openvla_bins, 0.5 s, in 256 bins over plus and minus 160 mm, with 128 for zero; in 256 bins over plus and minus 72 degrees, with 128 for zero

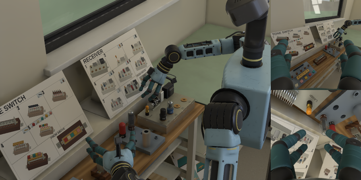R 47 15 2028, -52 77 36, 16 50 -85, 40, tips 19 -28 131, 19 28 131, -19 27 131, -19 -28 131. L -70 156 1333, -23 -43 87, 97 -12 20, 112, tips 19 66 131, 19 -66 131, -19 -66 131, -19 66 131. Base. Camera 1241, -2 -86 -52

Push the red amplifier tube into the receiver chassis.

75 179 95 129 107 110 91 128 128 128 128 128 128 128 128 128 128 128 128 128 128 128 128 128 128 255 128 128 128 128 128 128 128 128 128 128 128 128 128 128 128
